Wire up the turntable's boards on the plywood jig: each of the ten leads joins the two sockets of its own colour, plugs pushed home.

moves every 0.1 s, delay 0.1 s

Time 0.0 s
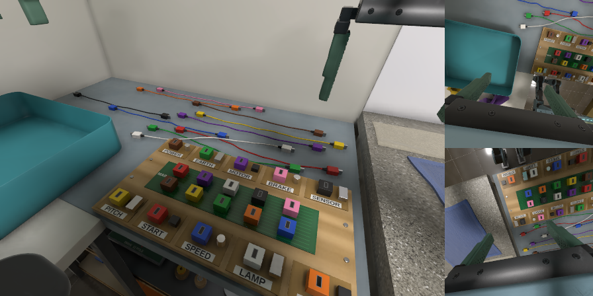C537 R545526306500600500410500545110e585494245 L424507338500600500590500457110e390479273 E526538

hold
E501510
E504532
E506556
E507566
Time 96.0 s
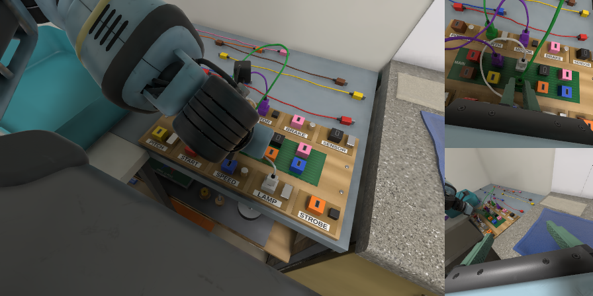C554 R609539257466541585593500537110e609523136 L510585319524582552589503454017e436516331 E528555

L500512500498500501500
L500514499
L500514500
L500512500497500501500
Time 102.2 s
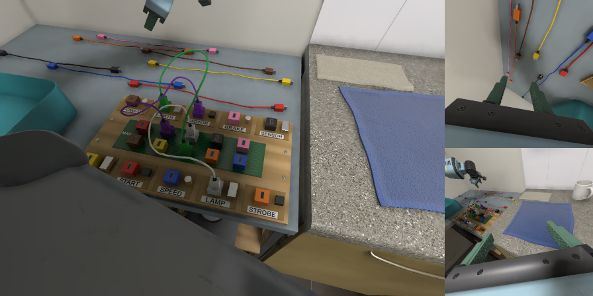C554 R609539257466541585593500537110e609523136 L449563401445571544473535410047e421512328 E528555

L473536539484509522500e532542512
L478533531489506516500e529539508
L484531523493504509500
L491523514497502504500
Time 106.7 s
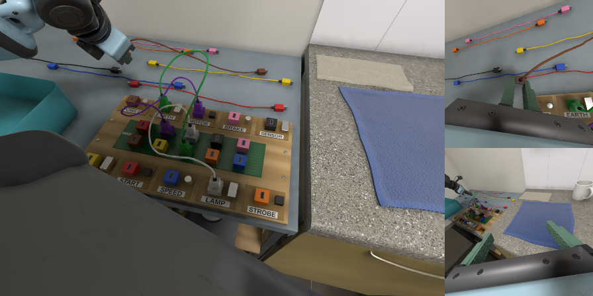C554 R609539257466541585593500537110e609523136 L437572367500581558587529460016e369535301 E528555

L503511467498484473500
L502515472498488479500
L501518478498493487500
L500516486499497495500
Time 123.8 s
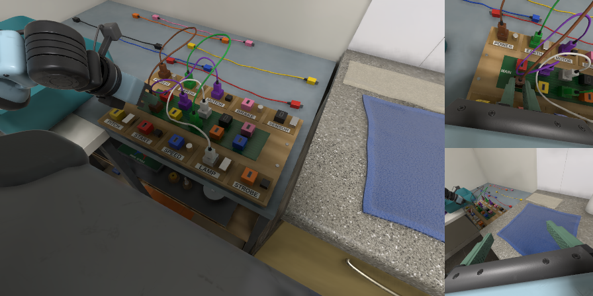C554 R609539257466541585593500537110e609524136 L454586348527582551589500454016e366538296 E528555

L500511500499500501500
L500513500498500501500
L500514500497500501500
L500512499497500501500
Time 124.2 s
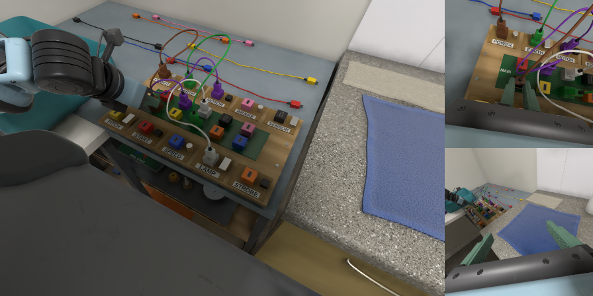C554 R609539257466541585593500537110e609524137 L454588348527581551589500454017e367538297 E528555

hold
hold
L499508500497500501500
L499505500498500501500
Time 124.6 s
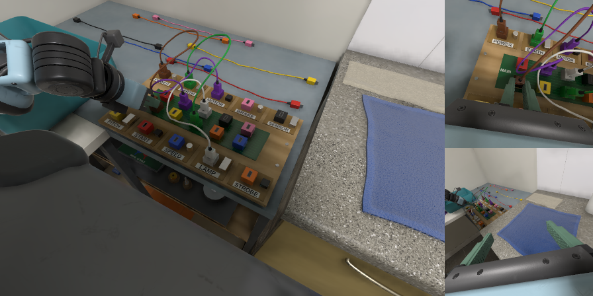C554 R609539257466541585593500537110e609524137 L454588348527581552589500454016e366538297 E528555

L500503500499500501500
L500502500499500501512
hold
L500500500
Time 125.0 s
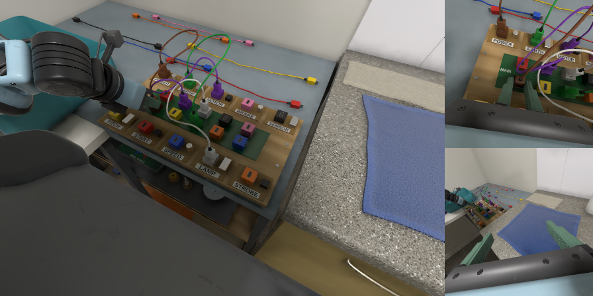C554 R609539257466541585593500537110e609524136 L454588348527581551589500454028e367538297 E528555

hold
L500497500
L501486503497500501500
L502472507494500503500
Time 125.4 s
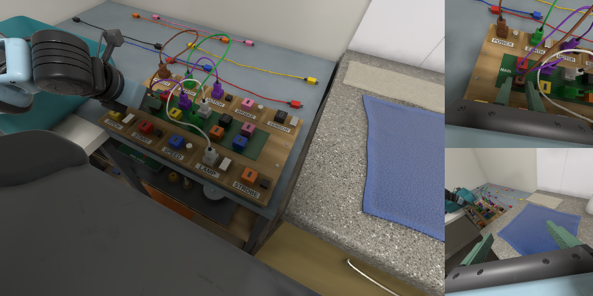C554 R609539257466541585593500537110e609524136 L454587348526582551589500454028e367538297 E528555

L504458511489503507500
Re500501500 L505448515485507510500e525477530
L505443518483515512500e532470532
L505444520483523514500
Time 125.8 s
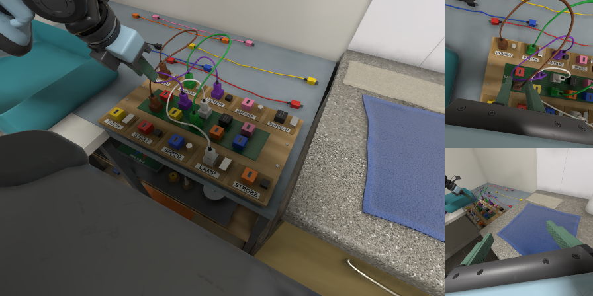C554 R609539257466541585593500537110e609524136 L456565355520593530583501444028e377529308 E528555

L505449522484526515500
L504453525486526515500
L503458529490525513500
L503463534493524511500
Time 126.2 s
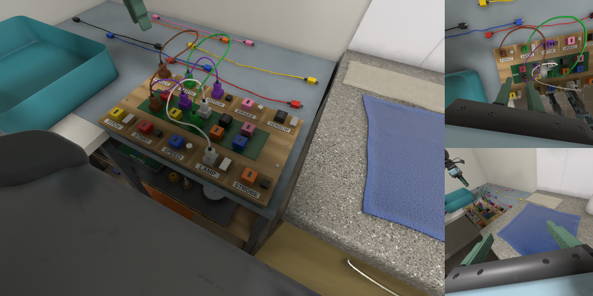C554 R609539257466541585593500537110e609524136 L457546364509599506558500419028e391519318 E528555

L502472537495523511519
L501485539496521511500e551480512
L500494540497520511500
L498505542498521515500
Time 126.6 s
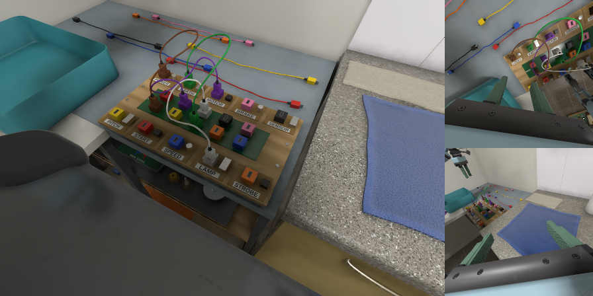C554 R609539257466541585593500537110e609524136 L458535379495600497528499404047e413510326 E528555

L498520543499523521500
L498534540500524525500
L497542534502525525500
L496548528505526525500
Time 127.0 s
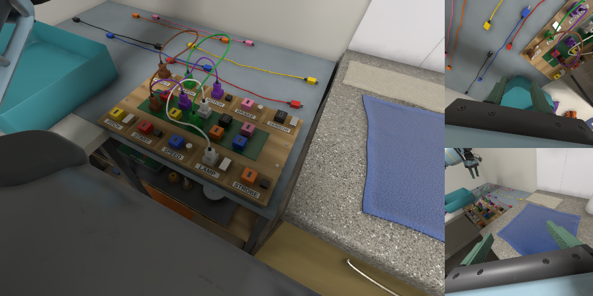C554 R609539257466541585593500537110e609524136 L458545396466594501494499400047e439510329 E528555

L496551522507526525500e492520506
L498552516509524524500e486518505
L499551512510522522500e487519505
L500546508509516517500e493518504
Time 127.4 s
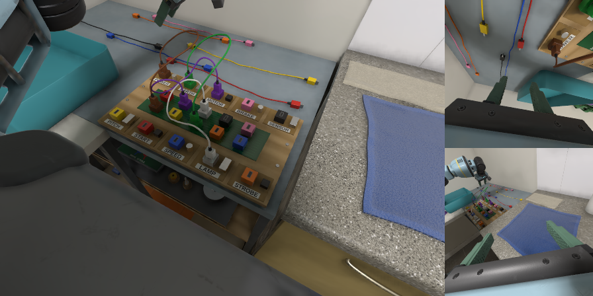C554 R609539257466541585593500537110e609524136 L457566404440575528458500409047e439519332 E528555

L500537504507509512500e500516503
L501527502505504507500e505513502
L501522501503501504500
L500514501502500502500
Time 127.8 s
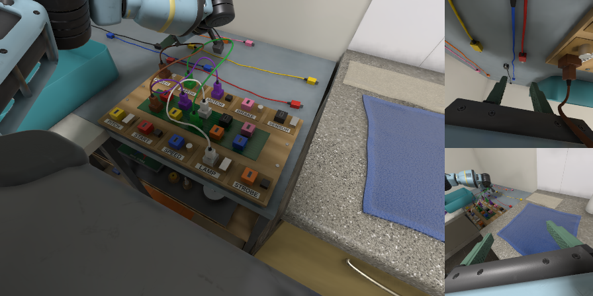C554 R609539257466541585593500537110e609524136 L457581405433561542447500415047e439526333 E528555

L499512500501500502500
L499508500
hold
hold
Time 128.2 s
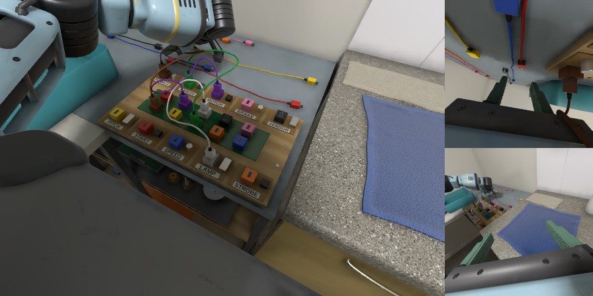C554 R609539257466541585593500537110e609524136 L457585406431559543447500415047e440530333 E528555

hold
hold
L499503501500499500484
L497507503500497500500
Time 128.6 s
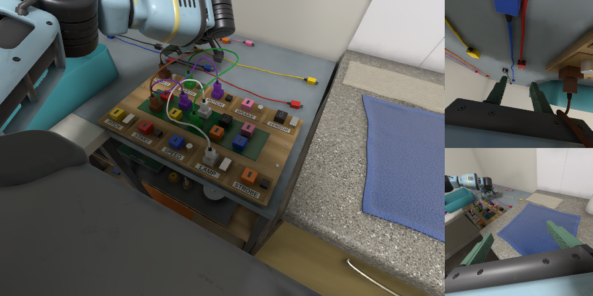C554 R609539257466541585593500537110e609524137 L457586406431559542447500415047e440530333 E528555

L495512504500496500500
L493515504500495500500
L494517503500496500500
L496516502
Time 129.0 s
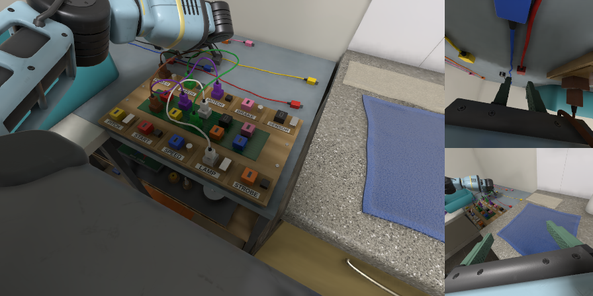C554 R609539257466541585593500537110e609524136 L454592407429559538453500412031e444535333 E528555

L498512501
L499507501
L500503500
hold
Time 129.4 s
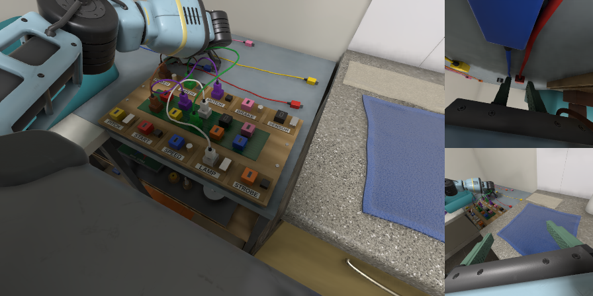C554 R609539257466541585593500537110e609524136 L454595408428559538453500412031e444537334 E528555

hold
L500500500500500500468
hold
hold
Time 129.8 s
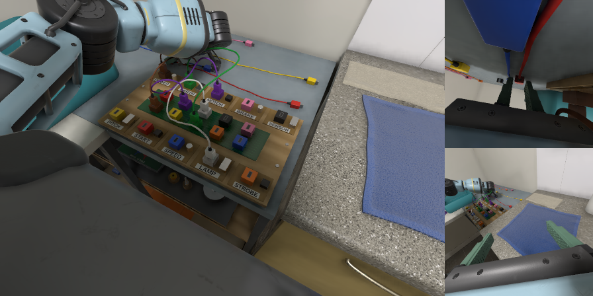C554 R609539257466541585593500537110e609524136 L453595408428559538453500412017e444537334 E528555

hold
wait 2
L499491498
L498480496501499499500
L497468491506497493500e476474500
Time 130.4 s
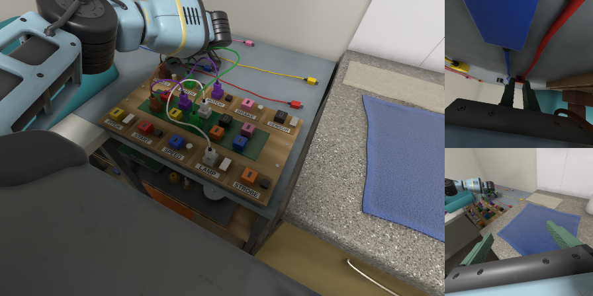C554 R609539257466541585593500537110e609524136 L453594407428559538453500412016e443536333 E528555

Re500501500 L497461486511495485500e463467498
L499462482515492478500
L501467481517489473500
L503471480516487471500
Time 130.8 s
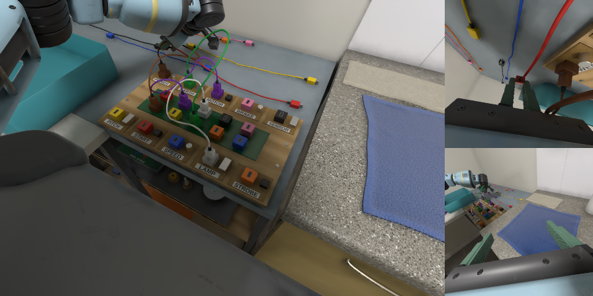C554 R609539257466541585593500537110e609524136 L453579402438566542462522410016e429524333 E528555

L503472478515487469500
L503473475514486469500e457492486
L502474473512485469500
L502475470509484468500
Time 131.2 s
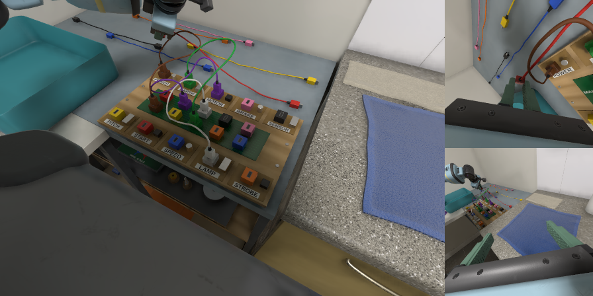C554 R609539257466541585593500538110e609524136 L455565391464579550502554416016e405519326 E528555

L501477468507484468500
L501481465505484467500
L500488462503484467500
L500500461500483467500
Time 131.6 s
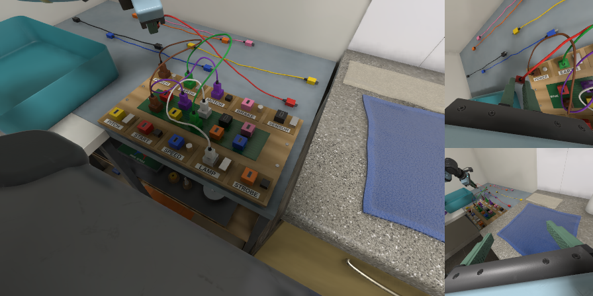C554 R609539257466541585593500538110e609524136 L455556376491584553547551428016e388523317 E528555

L501512462498483468500
L505527468496484468500
L508536476495485469500
L508540485495489476500
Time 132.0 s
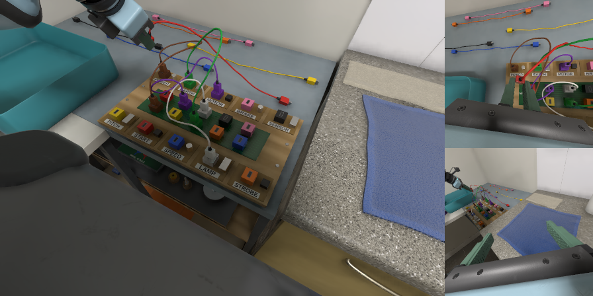C554 R609539257466541585593500538110e609524137 L457563361518583553581518444017e375532307 E528555

L507538491496493484500
L504531495497496491500
L501522498
L500516499
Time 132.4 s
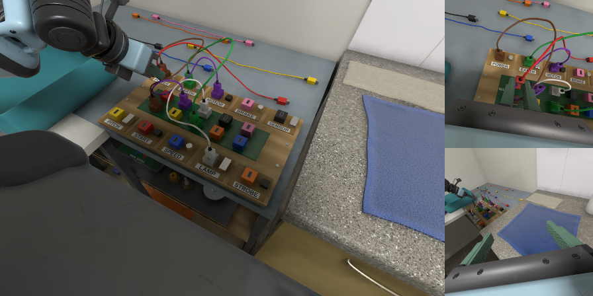C554 R609539257466541585593500537110e609524136 L459576358529581551588498452017e371535303 E528555

L500511500
L499506500
hold
hold
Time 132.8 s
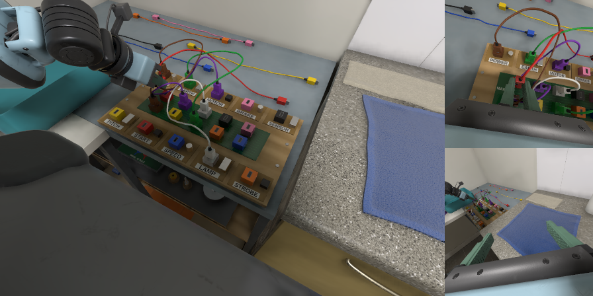C554 R609539257466541585593500537110e609524136 L459581357530581551588498452017e371536303 E528555

L500500500
hold
hold
L497499503
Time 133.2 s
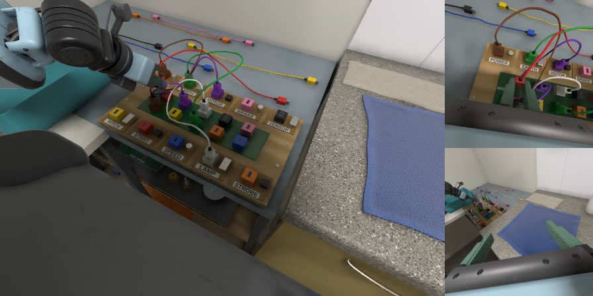C554 R609539257466541585593500537110e609524136 L459581357530581551588498452017e371536303 E528555

L494499506499500500500
L490500509
L487502510499499499500
L489506507
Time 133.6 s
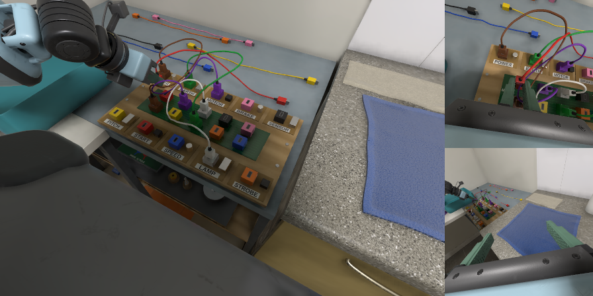C554 R609539257466541585593500537110e609524136 L456581360530581550588497453017e370537302 E528555

L492509505
L499509501
L504507497
L508504494
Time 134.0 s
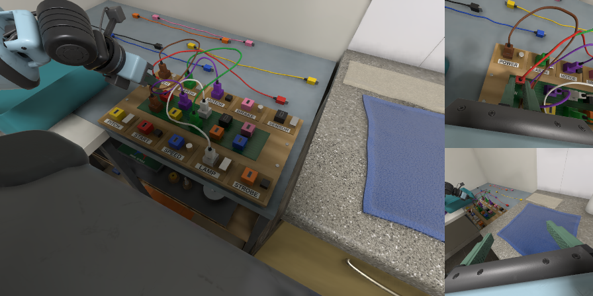C554 R609539257466541585593500537110e609524136 L454584362530581550588496453017e369537300 E528555

L510502493
L510501492
L510500492e504496507
L511500492e506496508
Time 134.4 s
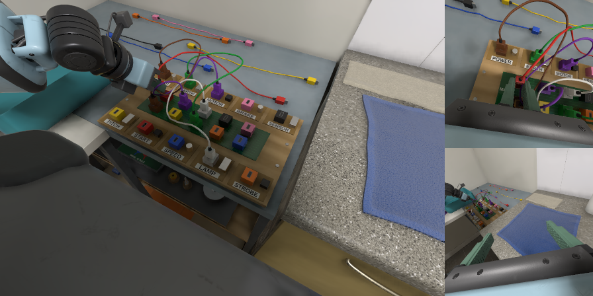C554 R609539257466541585593500537110e609524136 L458585358530582550588496453016e371537303 E528555

L511499493e505496507
hold
L500500500
L495501502
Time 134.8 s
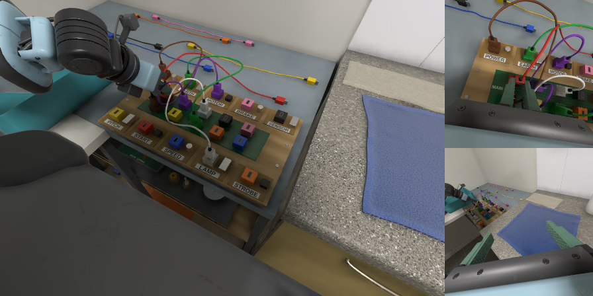C554 R609539257466541585593500537110e609524136 L461585356530581550588496453016e372536305 E528555

L494500503
hold
L498500501
hold
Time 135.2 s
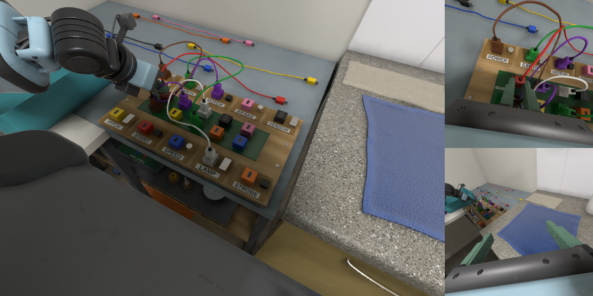C554 R609539257466541585593500537110e609524136 L459585357530581550588496453017e372536303 E528555

hold
L500500500
L500501500
L500502500
L499504500
L499506500499500501500
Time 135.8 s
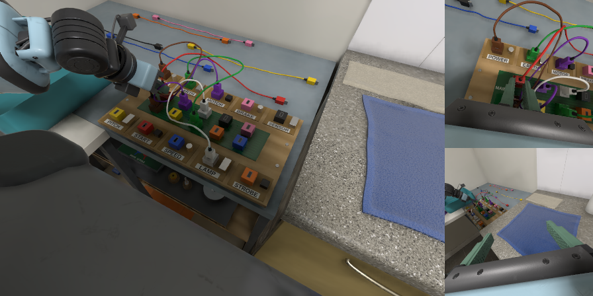C554 R609539257466541585593500537110e609524136 L459585358530581550588496453017e371536303 E528555

L500509500
L500513500498500501500
L500515500497500501500
L500516500
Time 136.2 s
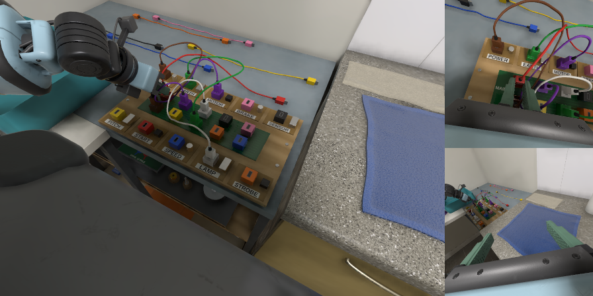C554 R609539257466541585593500537110e609524137 L459587358529581550588497453016e372537304 E528555

L500517500
hold
hold
L500508500498501501500
L500505500499500500500
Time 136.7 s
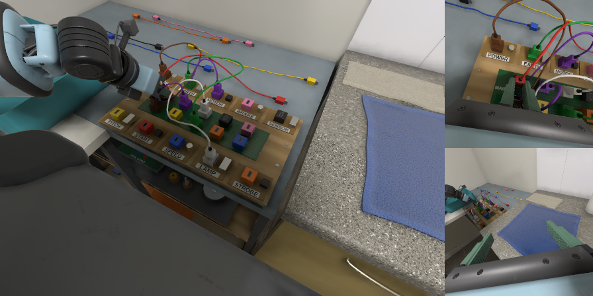C554 R609539257466541585593500537110e609524137 L459588358529581550588497453016e372537304 E528555

L500503500
L500501500499500500512
hold
hold
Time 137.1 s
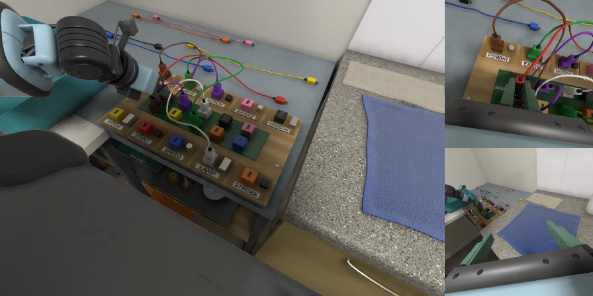C554 R609539257466541585593500537110e609524137 L459588358529582550588497453026e372537304 E528555

hold
L500498500499500500500
L501486500497500502500
L502470501494499504500
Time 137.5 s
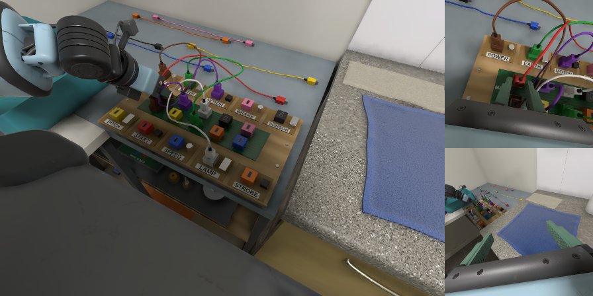C554 R609539257466541585593500537110e609524136 L459587358529582549588496453028e372536304 E528555

L505453501489496506500
L508442500484491509500e531471528
L514439500480484509500e545462534
L521440500479476508500e554458533
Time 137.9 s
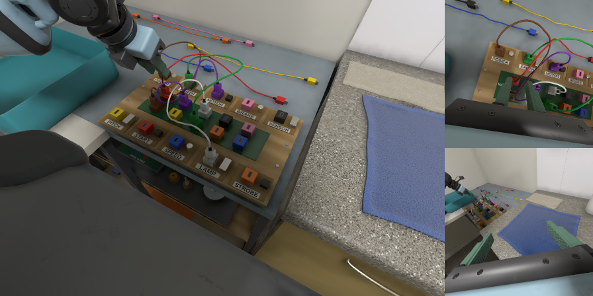C554 R609539257466541585593500537110e609524136 L462566358517592534592497462028e385525315 E528555

L530445500478472507500
L540453500479472505500
L550467501484472502500
L558480502488471500519
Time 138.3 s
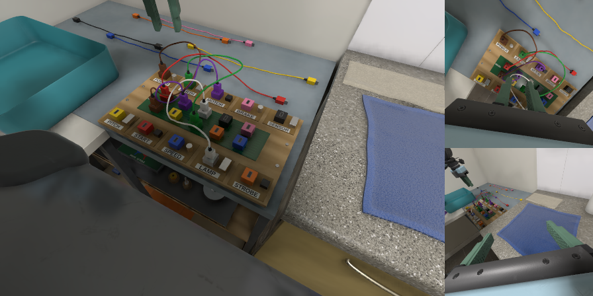C554 R609539257466541585593500537110e609524136 L476544358501600506600499502028e413510326 E528555

L560497502487472497500e561491509
L559510501485473494500e553501507
L555520502482474491500e543514507
L551527502479475488500e534524508
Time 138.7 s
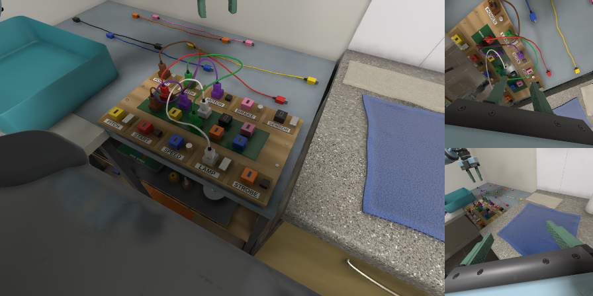C554 R609539257466541585593500537110e609524136 L501543359507599486591500542047e436510329 E528555

L546534503479475485500e518530508
L543538503480475483500
L539542502482475481500
L534546502483476479500
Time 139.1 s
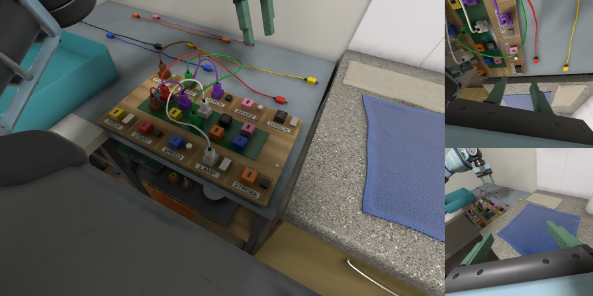C554 R609539257466541585593500537110e609524136 L522558360537586464569500572047e441525333 E528555

L528546502485480479500
L521545502488485480500
L513538502493491485500
L506530501496497491500e495523498
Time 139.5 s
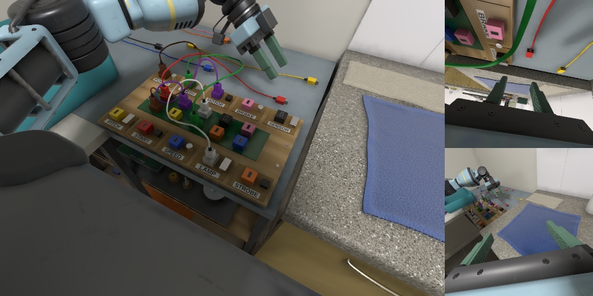C554 R609539257466541585593500537110e609524136 L532575360565566462550501587047e436540334 E528555

L503519501
L501513500500500498500
hold
hold
